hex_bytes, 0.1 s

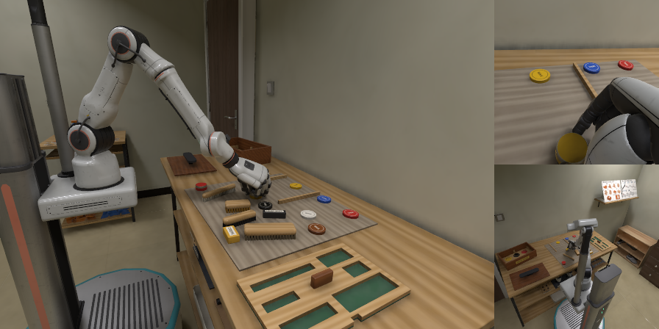R 40 409 956, 8 90 43, 98 0 -18, 27, tips 22 33 176, 21 99 178, 9 62 94, -14 58 84, -30 58 76. Base. Camera 440, 0 29 96, 100 -1 0

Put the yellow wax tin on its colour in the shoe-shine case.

8278007B0800800800EA28008008008008008008008007F1800800800800800800800800800
